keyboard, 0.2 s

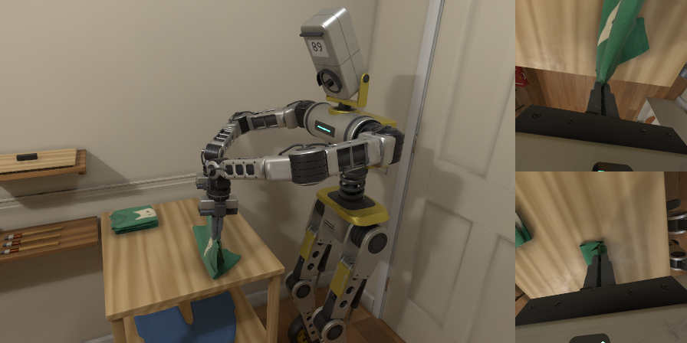R -170 599 1191, -10 100 2, 96 9 28, 4. L -112 562 906, -6 99 -11, 95 9 29, 4. Base. Camera 1488, 1 36 93, 100 -2 0

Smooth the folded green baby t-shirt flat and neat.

R> x2 L> x2
